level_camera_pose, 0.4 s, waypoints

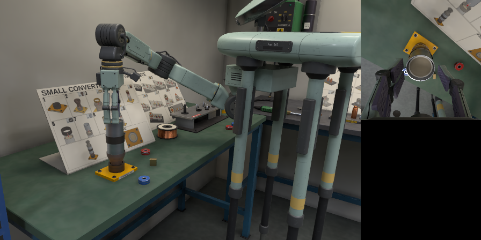R -205 249 884, 0 100 0, 2 0 100, 63. Base. Camera 449, 1 28 96, 100 -3 0
R449562471500600500502500600063 B500500500

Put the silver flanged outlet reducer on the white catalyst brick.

R450556473500600500502500600066 B499500500
